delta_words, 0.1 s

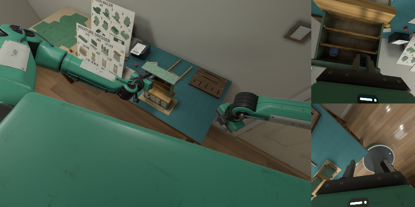R 304 642 224, 0 100 1, 37 1 -93, 50. L -21 614 498, 49 43 75, -84 0 55, 18. Base. Camera 852, 0 89 47, 100 0 0

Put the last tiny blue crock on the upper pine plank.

R right 0 L right 3 down 2 away 5 close 18 B500500500
